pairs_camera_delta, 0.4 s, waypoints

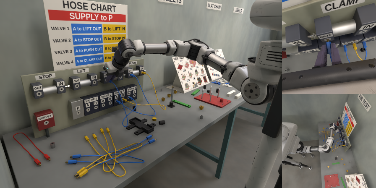R -163 -77 928, -45 53 72, 74 -23 64, 12. Base. Camera 504, 2 -93 -36

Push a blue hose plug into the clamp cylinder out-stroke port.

position x=-12 y=-3 z=+13 rotation rx=+1.6 ry=-0.6 rz=+1.6 grip=-12 | base forward=+0 left=+0 turn_left=+0.0
